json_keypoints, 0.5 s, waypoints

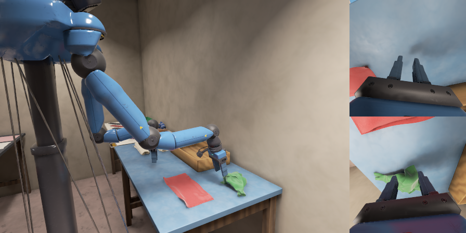R 653 -183 80, 24 0 -97, 0 100 0, 54. L 396 168 63, 0 0 -100, 43 90 0, 29. Base. Camera 92 -985 541, 36 92 -17, 93 -37 -4
{"right": {"points": [623.5, -182.8, 196.3, 652.9, -220.0, 80.0, 652.8, -145.7, 79.9]}, "left": {"points": [396.6, 167.7, 182.5, 407.0, 190.3, 62.6, 385.8, 145.9, 62.5]}, "base": [0.0, 0.0, 0.000]}

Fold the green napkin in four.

{"right": {"points": [630.2, -171.1, 152.7, 659.7, -200.9, 36.4, 659.6, -141.4, 36.3]}, "left": {"points": [396.5, 167.5, 182.4, 406.8, 190.0, 62.5, 385.6, 145.7, 62.4]}, "base": [-0.1, -0.1, 0.000]}
